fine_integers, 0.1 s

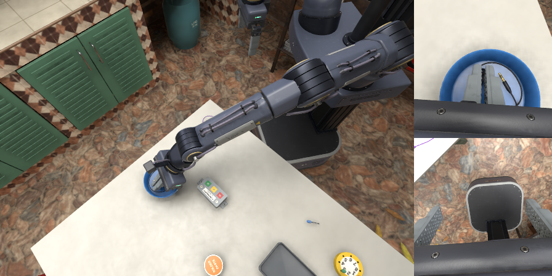R 440 69 251, 0 0 -100, 0 -100 0, 110. L 793 401 30, 59 15 -80, 24 -97 0, 4. Camera 654 629 751, -6 -45 -89, -98 18 -3
44013,6947,25075,31399,18,-33,11000,79263,40145,3039,-28837,-3586,-9705,410

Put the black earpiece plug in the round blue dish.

44034,6958,25065,31409,18,-17,11000,79228,40123,3078,-28838,-3586,-9700,2210
